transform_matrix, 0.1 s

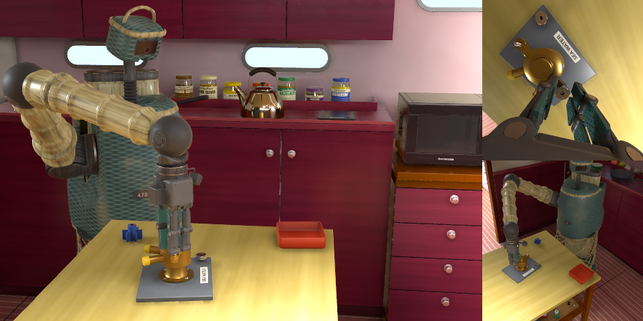R 885 -52 115, 0 0 -100, 96 29 0, 27. Base. Camera 2113 -327 610, -92 32 -24, 33 94 0
matrix: -0.293 0.956 0.002 0.885 0.956 0.293 0.003 -0.052 0.002 0.002 -1.000 0.115; gripper: 0.027
base: 0.000 0.000 0.000

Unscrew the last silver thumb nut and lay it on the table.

matrix: 0.198 0.980 0.003 0.885 0.980 -0.198 0.002 -0.052 0.003 0.002 -1.000 0.112
